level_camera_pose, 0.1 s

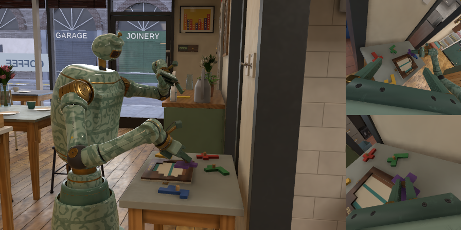R 62 373 1203, 66 61 43, 55 0 -84, 12. L 3 128 1625, 37 50 -79, -75 -34 -57, 110. Base. Camera 466, 0 16 99, 100 -2 0
R515593551566561543555500416012 L501532656537550421425466443110 B500500500

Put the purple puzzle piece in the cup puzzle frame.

R507595559561561551564500423000
